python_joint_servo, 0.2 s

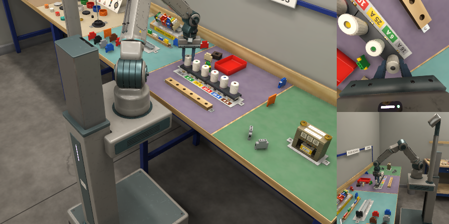R joints -49 43 -38 102 35 47 120, 542 185 79, 0 0 -100, -80 60 0, 36. Torso joints 532. Base. Camera -571 -949 968, 52 59 -62, 77 -64 3
arm.servo_j([-0.848, 0.755, -0.665, 1.788, 0.620, 0.815, 2.089])
arm.gripper.move(0.036)
torso.move(0.532)
base.move(0.000, 0.000, 0.000)

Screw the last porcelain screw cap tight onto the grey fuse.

arm.servo_j([-0.924, 0.805, -0.780, 1.787, 0.729, 0.861, 2.533])
arm.gripper.move(0.028)
